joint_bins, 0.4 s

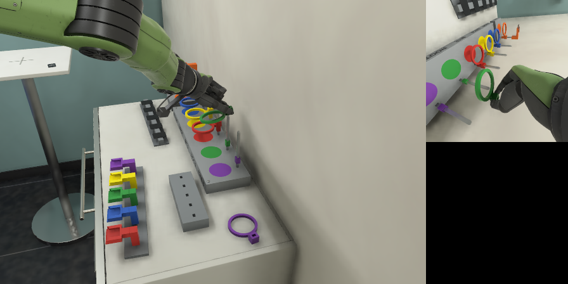R joints -34 77 80 -30 33, 361 -726 175, -6 -81 -59, 99 2 -12, 5, tips 16 34 124, 16 62 125, 7 45 63, -10 43 55. Torso joints 898. Base. Camera -448 -582 602, 83 -11 -54, -13 -99 0

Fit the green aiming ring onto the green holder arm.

134 125 108 179 125 0 128 128 128 128 128 128 128 128 128 128 128 128 128 128 128 128
